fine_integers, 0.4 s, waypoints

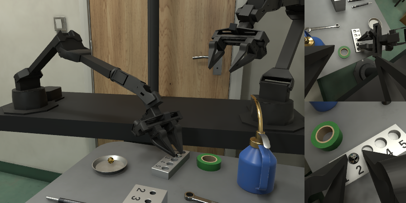R 353 167 31, 41 55 -73, 80 -60 0, 25. L 295 275 250, 45 -44 -78, -69 -73 2, 66. Camera 979 226 333, -95 -19 -25, -19 98 0
35320,16744,3076,-23714,-11824,-9364,2489,29543,27473,25008,25517,-10053,8853,6600

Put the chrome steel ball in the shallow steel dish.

35213,16830,3073,-23863,-11807,-9242,449,29551,27474,24999,25514,-10048,8859,6600
